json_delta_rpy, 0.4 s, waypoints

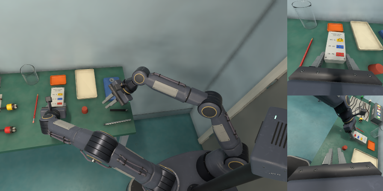R 451 344 186, -4 66 -75, 91 34 25, 16. L 580 570 34, 75 -14 -64, -18 -98 0, 66. Camera -32 487 1085, 45 -31 -84, -31 -93 17

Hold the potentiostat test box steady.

{"right": {"position": {"x": 2.6, "y": 21.6, "z": -10.6}, "rotation": {"roll": 3.8, "pitch": 2.7, "yaw": -5.8}}, "left": {"position": {"x": -18.6, "y": -4.8, "z": 12.6}, "rotation": {"roll": 0.2, "pitch": 0.2, "yaw": -0.4}, "grip": 0.51}}
